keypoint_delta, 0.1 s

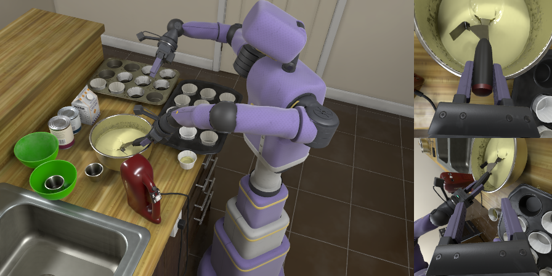R -135 793 1127, -39 56 -73, -11 76 64, 49. L -142 924 925, -58 78 22, 36 0 93, 25. Camera 1042, 4 70 71, 100 -6 0

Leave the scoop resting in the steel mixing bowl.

R500500500 L500503500492500475510501523
